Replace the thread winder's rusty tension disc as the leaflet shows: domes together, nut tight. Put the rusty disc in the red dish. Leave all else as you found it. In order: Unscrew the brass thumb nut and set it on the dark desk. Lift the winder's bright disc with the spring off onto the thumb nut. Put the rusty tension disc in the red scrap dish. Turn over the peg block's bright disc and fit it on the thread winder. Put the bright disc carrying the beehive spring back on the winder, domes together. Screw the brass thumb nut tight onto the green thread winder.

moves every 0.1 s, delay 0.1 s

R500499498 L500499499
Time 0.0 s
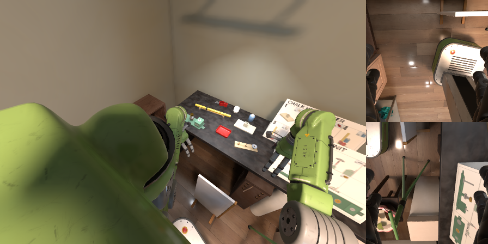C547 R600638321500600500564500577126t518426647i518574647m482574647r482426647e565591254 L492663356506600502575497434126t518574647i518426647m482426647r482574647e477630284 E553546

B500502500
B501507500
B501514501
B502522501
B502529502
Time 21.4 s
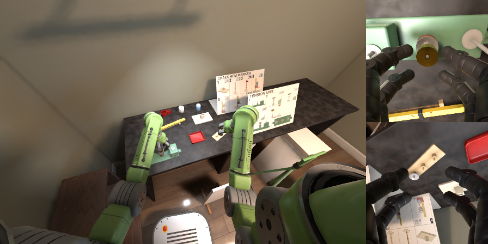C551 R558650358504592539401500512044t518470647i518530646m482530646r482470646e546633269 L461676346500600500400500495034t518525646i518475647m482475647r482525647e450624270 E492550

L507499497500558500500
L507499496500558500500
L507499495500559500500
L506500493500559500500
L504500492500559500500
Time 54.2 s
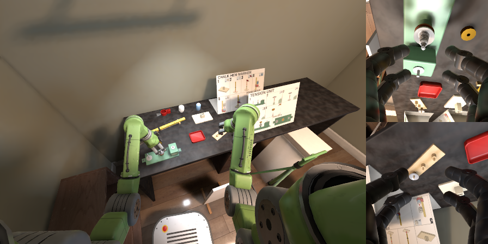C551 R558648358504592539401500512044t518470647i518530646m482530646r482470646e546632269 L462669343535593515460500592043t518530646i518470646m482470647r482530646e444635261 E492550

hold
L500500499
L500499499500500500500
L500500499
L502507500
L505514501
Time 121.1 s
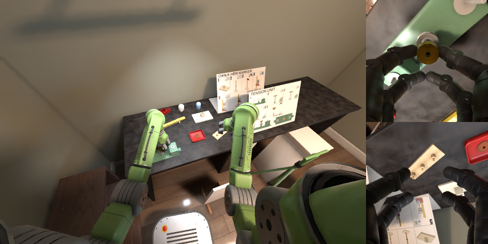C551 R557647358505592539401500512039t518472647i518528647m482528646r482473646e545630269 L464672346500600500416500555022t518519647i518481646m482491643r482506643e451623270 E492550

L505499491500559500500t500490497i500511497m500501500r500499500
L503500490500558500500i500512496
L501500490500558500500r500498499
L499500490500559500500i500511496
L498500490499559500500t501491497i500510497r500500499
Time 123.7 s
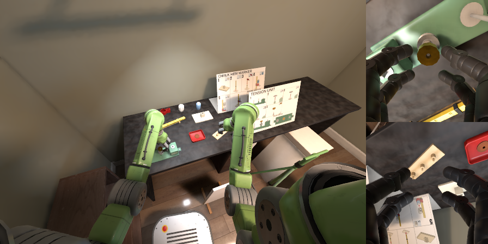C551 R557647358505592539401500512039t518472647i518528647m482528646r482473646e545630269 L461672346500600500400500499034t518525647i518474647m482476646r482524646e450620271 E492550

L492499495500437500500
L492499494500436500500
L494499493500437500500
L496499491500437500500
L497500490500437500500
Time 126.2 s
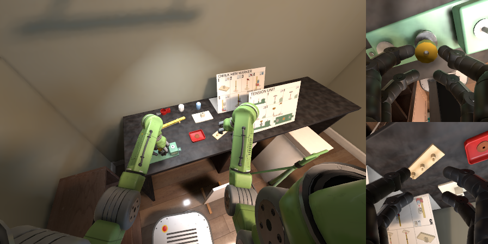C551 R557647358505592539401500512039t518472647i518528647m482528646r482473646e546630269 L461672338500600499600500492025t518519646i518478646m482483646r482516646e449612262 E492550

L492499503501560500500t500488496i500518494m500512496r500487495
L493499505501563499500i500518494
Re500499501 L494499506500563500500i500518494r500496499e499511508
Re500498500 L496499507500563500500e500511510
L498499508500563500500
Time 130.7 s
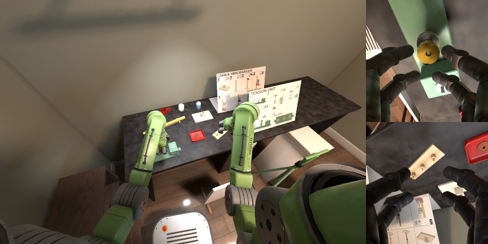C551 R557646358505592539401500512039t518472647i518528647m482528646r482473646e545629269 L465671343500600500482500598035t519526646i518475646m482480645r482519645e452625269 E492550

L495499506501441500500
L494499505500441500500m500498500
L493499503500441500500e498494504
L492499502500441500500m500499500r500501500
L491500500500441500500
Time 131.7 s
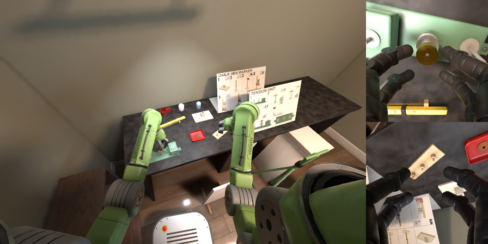C551 R557645358505592539401500512039t518472647i518528647m482528646r482473646e545629269 L459671345500600500424500436033t518525646i518475646m482475646r482525646e449616269 E492550

L496500492500441500500e498495493
L497499491500441500500e499497493
Re500500500 L499499491500441500500e499494493
L501500490500441500500
L503500491500441500500
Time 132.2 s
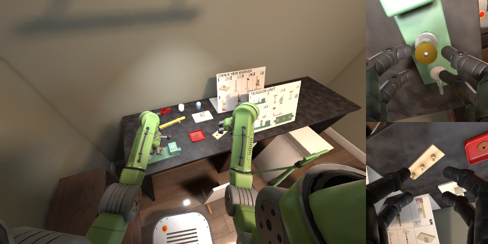C551 R557647358505592539401500512039t518472647i518528647m482528646r482473646e545630269 L457672342500600500518500402033t518525646i518475646m482475646r482525646e449614265 E492550

L504500492500441500500
L506499493500441500500e501498496
L506499494500441500500e501504497
L507499496500441500500e502503498
L507499498500445500500e502498500
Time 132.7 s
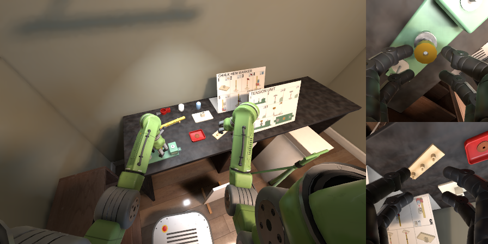C551 R557645358505592539401500512039t518472647i518528647m482528646r482473646e545629269 L460671338500600500594500466033t518525646i518475646m482475646r482525646e449612262 E492550

L505500498500464500500e501497500
L502500499500485500500e501498500
hold
hold
L500499499500501500500t500498500i500502500m500503500r500498500
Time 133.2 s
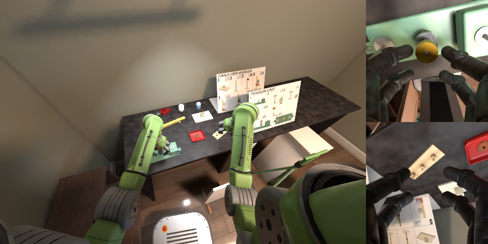C551 R557646358505592539401500512039t518472647i518528647m482528646r482473646e545630269 L462672338500600500600500509033t518525646i518475646m482475646r482525646e450612262 E492550

L500499499500502500500t500496500i500504500m500505500r500495500
Li500504500
L499499499t500496500i500504500m500505500r500496500
L499499499501502500500t500496500i500505500m500505500r500495500
L499500499501506500500t500496500i500499500
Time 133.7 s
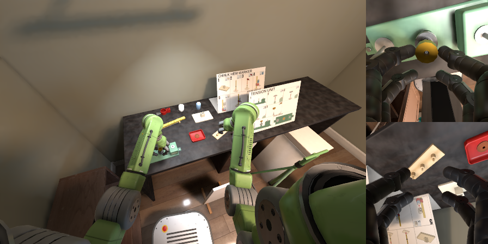C551 R557646358505592539401500512039t518472647i518528647m482528646r482473646e545630269 L462672338500600500600500506024t518520646i518479647m482482647r482519646e450612262 E492550

L496500499500524500500t500498499i500504499m500503499r500497499
L493500500500545500500t500495498i500511496m500508497r500492497
L492499502500556500500t500491496i500518493m500513494r500487494
L493499503500559500500m500512495r500488495
L494499505500559500500t500490497i500518494m500509497r500492497
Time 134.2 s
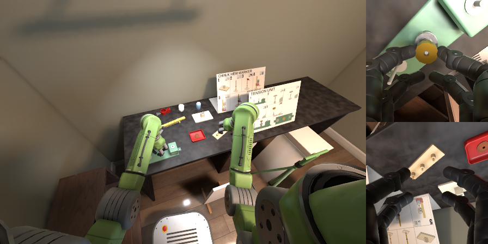C551 R557646358505592539401500512039t518472647i518528647m482528646r482473646e546630269 L459672339500600500578500437021t518518646i518481646m482494642r482507642e449615263 E492550

L495499506500559500500e499509508
L497499506500559500500
L499499507500559500500t500489496i500517494m500504498
L501499507500559500500t500491497i500516495r500496499
L503499507500559500500i500515495m500502499r500497499
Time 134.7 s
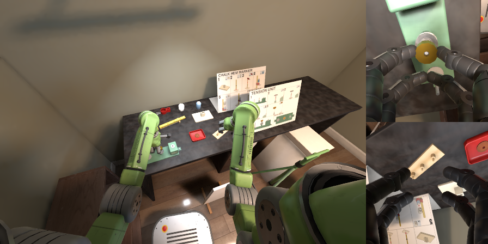C551 R557645358505592539401500512039t518472647i518528647m482528646r482473646e546629269 L457670343500600500485500401020t518517646i518481646m482494642r482507642e449617267 E492550

L504499506500560500500t501492497r500498499
L506500505500559500500i500514495m500501499
L507500504500559500500i500513496m500501500r500499500
L509500502500559500500t500493497
L509499500500560500500t500492497m500501500
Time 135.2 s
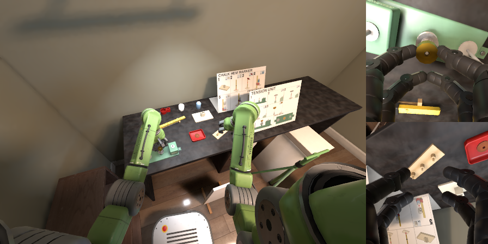C551 R557645358505592539401500512039t518472647i518528647m482528646r482473646e546629269 L460670346500600500407500464021t519518646i518481646m482493643r482508643e450620270 E492550

L509500498500559500500
L509500496500559500500
L508500495500559500500
L507500493499560500500
L506500492499559500500
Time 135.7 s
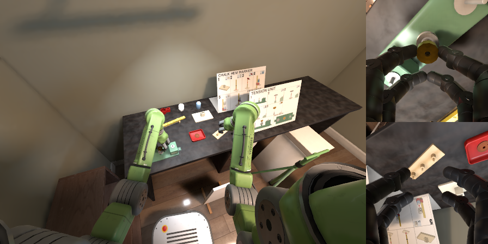C551 R557645358505592539401500512039t518472647i518528647m482528646r482473646e545629269 L464670346500600501416500554021t518519646i518482646m482493643r482508643e451623271 E492550

L504500491500559500500i500510496
L503500490500559500500
L501500489500559500500
L499499490500559500500
L498499490500559500500
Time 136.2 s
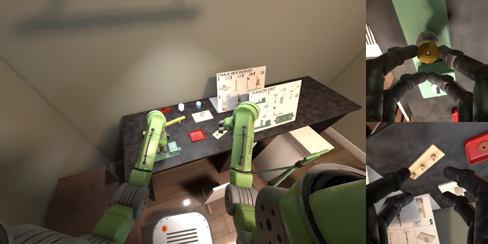C551 R557645358505592539401500512039t518472647i518528647m482528646r482473646e545629269 L465671342500600500515500599021t519519646i518482646m482493643r482507643e451628268 E492550

L497500491500555500500
L497500494500536500500t500490497i501511496m500502499r500498499
L498499497500515500500
hold
hold
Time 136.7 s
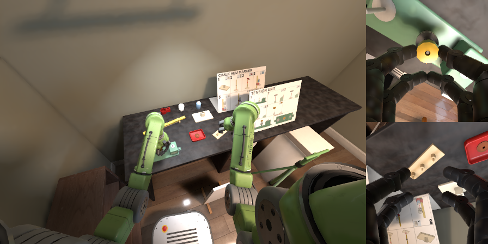C551 R557645358505592539401500512039t518472647i518528647m482528646r482473646e545629269 L465671340500600500563499577021t519519646i518482646m482494643r482507643e451630267 E492550

Lt500493498i501508498m500501500r500499500
L500499499500498500500t500498499i500503499
Lt500501500i500499500m500499500r500501500
L500500499500494500500t500501500m500499500r500501500
L501500502500475500500t500502500i500498500m500498500r500502500
L502500505500454500500t500502500i500498500m500497500r500503500
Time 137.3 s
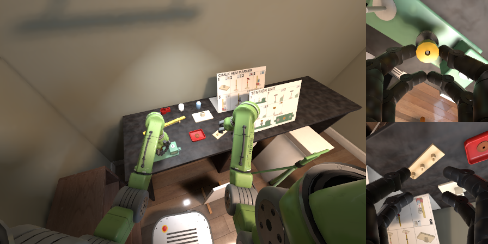C551 R557645358505592539401500512039t518472647i518528647m482528646r482473646e546629269 L465671340500600500557500582024t519521647i518480647m482492643r482508643e451630267 E492550

L502499507500443500500t500505500i500494500m500491501r500509501
L501499507500440500500t500506500i500496500m500487502r500512502
L499499507500440500500t500503500m500488503r500511503
L497499507500440500500t500499500m500491502r500508502
L495499506501440500500r500505501
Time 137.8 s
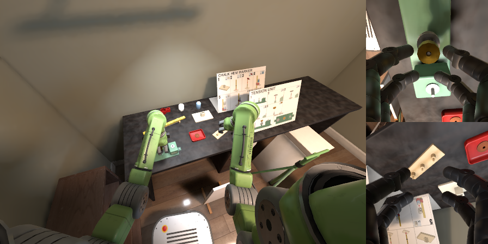C551 R557645358505592539401500512039t518472647i518528647m482528646r482473646e545629269 L465671344500600500461500592035t519527647i518475647m482479646r482521646e452624270 E492550

L493499505501439500500
L492499503500439500500e498494503
L492499502500440500500
L491499501500440500500
L491499499500440500500
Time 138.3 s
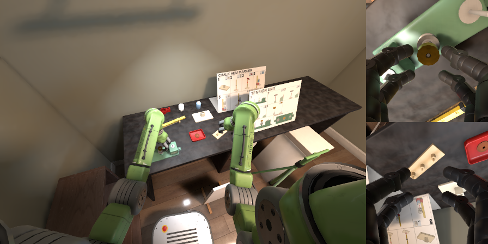C551 R557645358505592539401500512039t518472647i518528647m482528646r482473646e546629269 L462671346500600500400500509033t519525647i518475647m482476646r482524646e450620271 E492550

L492499497500440500500
L492500494500439500500
L493499493501440500500
L494500492500440500500
L497500492500440500500e498495493
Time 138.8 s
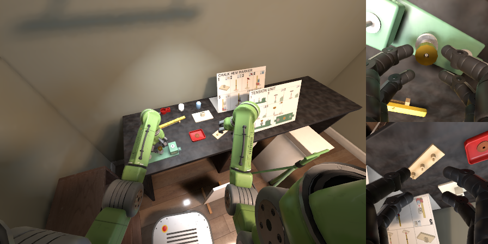C551 R557645358505592539401500512039t518472647i518528647m482528646r482473646e546629269 L458670344500600500444500417033t519525647i518475647m482476646r482524646e449615268 E492550

L498500491500440500500e499495493
L500499491500440500500
L501499491500439500500
L503500491500439500500
L505499492500439500500e501499494
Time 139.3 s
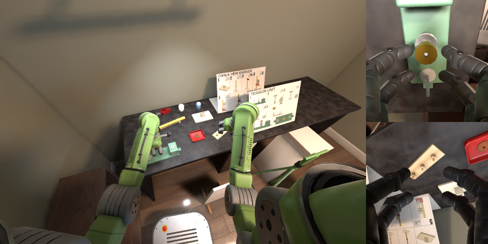C551 R557646358505592539401500512039t518472647i518528647m482528646r482473646e545630269 L458672340500600500546500411033t519525647i518475647m482476646r482524646e449612263 E492550

L506499493500440500500e501503496
L507500495500440500500e502503498
L508499497500439500500e502498500
L508500498500443500500e502500501
L505499499500463500500e501501501
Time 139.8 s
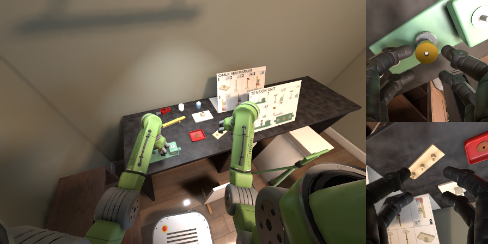C551 R557645358505592539401500512039t518472647i518528647m482528646r482473646e546629269 L461671338500600500599500487033t519525647i518475647m482476646r482524646e449612262 E492550

L502499499
hold
L500499499500500500500
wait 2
L499500499t500497500i500503500m500502501r500498501
L499500499500501500500t500491500i500509500m500507501r500493501
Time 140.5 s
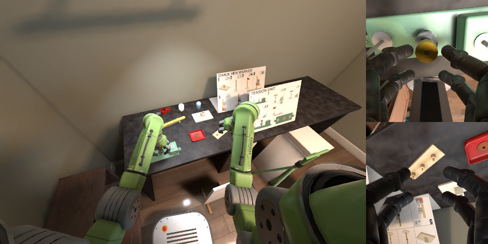C551 R557645358505592539401500512039t518472647i518528647m482528646r482473646e546629269 L462671338500600500598500520032t519524647i518476647m482476646r482524646e450612262 E492550

L499500499500502500500t500491500m500508500r500492500
Lt500494498i500509497m500509497r500491497
L500499499500502500500t500487494i500519492m500518492r500482492
Lt500480491i500529486m500525488r500475488
L500499499501502500500t500480491i500529486m500520490
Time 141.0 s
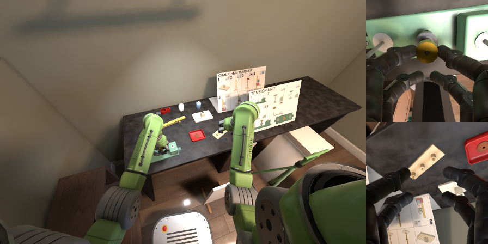C551 R557645358505592539401500512039t518472647i518528647m482528646r482473646e546629269 L462671338500600499599500517020t519517646i518481646m482494641r482506641e450612262 E492550

L499499499501505500500t500479491i500530486m500515493r500485493
L496498499500524500500
L493498500500546500500
L492499501500558499500
L492499503500560499500
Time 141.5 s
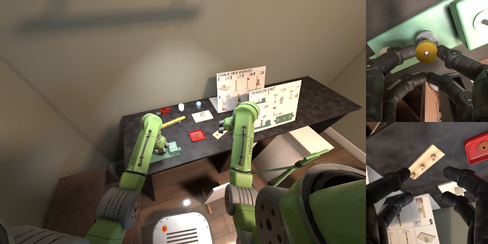C551 R557645358505592539401500512039t518472647i518528647m482528646r482473646e546629269 L460671338500600500597500474019t519517646i518481646m482495642r482505642e449614262 E492550

L493499504500560500500
L495499506501560500500
L497499507501561500500
L498498507500561500500
L500499507500560500500
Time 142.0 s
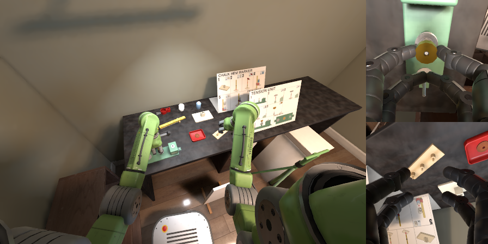C551 R557645358505592539401500512039t518472647i518528647m482528646r482473646e546629269 L457671342500600500513500401019t519516646i518481646m482495642r482506642e449618266 E492550

L503499507500560500500
L505499506500560500500
L506499506500560500500
L508499504500561499500
L509499502500561499500
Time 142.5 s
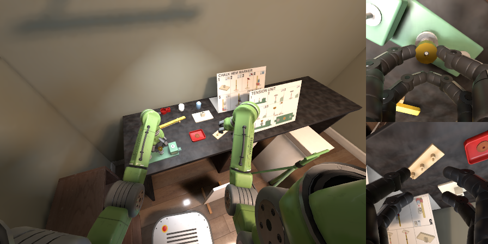C551 R557645358505592539401500512039t518472647i518528647m482528646r482473646e546629269 L459671345500600500420500440019t519517646i518481646m482495642r482506642e450621269 E492550

L510499501500560500500t500481492m500514493r500486493
L510499499500561500500
L510499496500560500500
L509499495500560500500t500480491i500528487m500513493r500487493
L508499493500560500500
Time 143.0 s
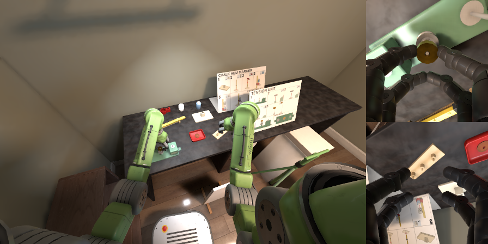C551 R557645358505592539401500512039t518472647i518528647m482528646r482473646e546629269 L463671346500600501405500532019t518518647i518482646m482495642r482506642e451623271 E492550

L506499491499560500500i500526488m500512494r500488494
L505499490499560500500t500481492
L503499490500560500500
L501499489500561500500
L499499489500560500500
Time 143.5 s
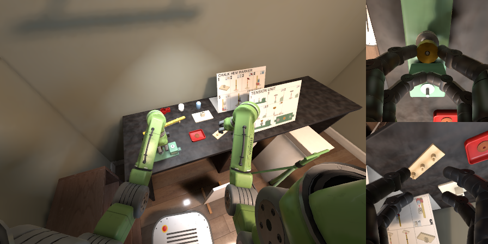C551 R557645358505592539401500512039t518472647i518528647m482528646r482473646e545629269 L466671342501600501493499600019t519518647i518482646m482495642r482506642e451628269 E492550

L497499490500560501500
L496499491500557501500
L497499494500537500500
L498499497499515500500
hold
